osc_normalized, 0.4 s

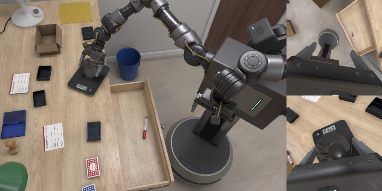R 311 -750 224, 67 0 -75, 0 -100 0, 110. L 381 -70 524, 0 0 -100, 0 -100 0, 110. Camera 861 -81 1276, -47 -26 -84, -56 83 5

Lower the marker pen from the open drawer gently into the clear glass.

[-0.122, -0.002, 0.197, 0.000, 0.000, 0.000, -1.00, 0.000, 0.000, 0.000, 0.000, 0.000, 0.000, -1.00]
